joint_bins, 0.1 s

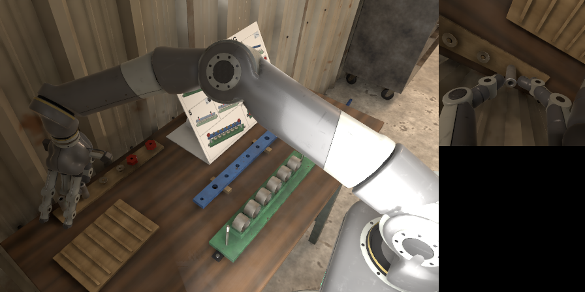R joints 11 68 36 56 -58 71 -104, 807 70 66, 8 2 -100, -27 96 0, 22, tips 0 -25 175, 30 122 159, 0 20 177, -30 123 158. Torso joints 815. Base. Camera 217 410 816, 32 -62 -72, -88 -47 2

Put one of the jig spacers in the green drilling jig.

128 128 128 128 128 128 128 50 128 128 128 128 128 128 128 128 128 128 128 128 128 128 128 128
